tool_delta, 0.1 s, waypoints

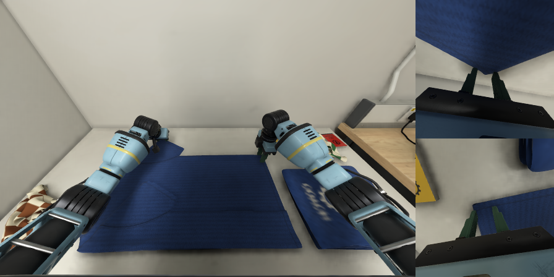R 254 504 433, 0 100 1, 2 1 -100, 34. L -246 503 555, -2 84 55, -100 -2 -1, 34. Base. Head 0 42. Camera 1380, 0 67 74, 100 0 0

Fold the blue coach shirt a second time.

R500501505 L503499504 B500500500 E495500
